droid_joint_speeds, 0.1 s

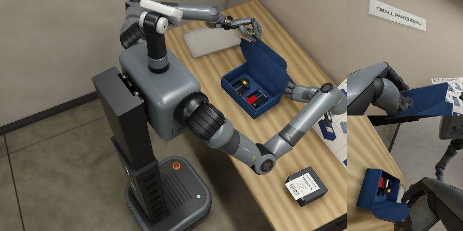R joints 25 31 2 91 92 -98 -128, 589 -197 1030, 53 55 -64, -72 69 0, 40, tips 17 18 123, 26 75 125, 6 75 124, -15 76 121. L joints 31 66 -40 108 134 -10 -23, 611 101 1093, 18 -83 -53, -83 16 -53, 0, tips 18 -35 124, 24 -53 125, 6 -49 121, -13 -40 63. Torso joints 754. Base. Camera -283 -660 2219, 27 47 -84, 83 -55 -5

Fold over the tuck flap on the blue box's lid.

[0.00, -0.01, -0.01, -0.01, -0.01, 0.01, -0.02, 0.58, 0.000, 0.000, 0.000, 0.000, 0.000, 0.000, 0.000, 0.000, 0.000, 0.000, 0.000, 0.000, -0.88, -0.91, 1.01, -0.11, -0.11, -0.54, -1.14, 1.00, -0.002, 0.010, 0.002, 0.000, 0.000, 0.000, 0.000, 0.000, 0.000, 0.000, 0.000, 0.000, 0.009, 0.000, 0.000, 0.00]
